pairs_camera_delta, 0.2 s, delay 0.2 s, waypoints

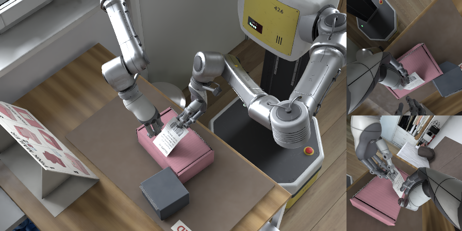R -69 32 1738, 10 53 84, 64 61 -46, 20, tips 16 33 134, 25 69 135, 7 68 135, -12 69 131. L 26 30 1742, -66 74 10, -41 -25 -88, 0, tips 18 -46 134, 25 -58 136, 7 -59 135, -11 -53 132. Base. Camera 1591, -4 -57 -82

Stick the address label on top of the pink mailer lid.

R: position x=+45 y=+42 z=+0 rotation rx=-0.1 ry=+0.3 rz=+0.3 grip=+1 thumb thumb_x=+0 thumb_y=+0 thumb_z=+0 index index_x=+0 index_y=+0 index_z=+0 ring ring_x=+0 ring_y=+0 ring_z=+0 | L: position x=+10 y=+8 z=+24 rotation rx=+3.2 ry=+3.1 rz=-1.9 thumb thumb_x=-1 thumb_y=-10 thumb_z=-3 index index_x=-1 index_y=+6 index_z=-2 middle middle_x=+0 middle_y=+3 middle_z=-1 ring ring_x=+0 ring_y=+0 ring_z=+0 | base forward=+0 left=-1 turn_left=+0.0
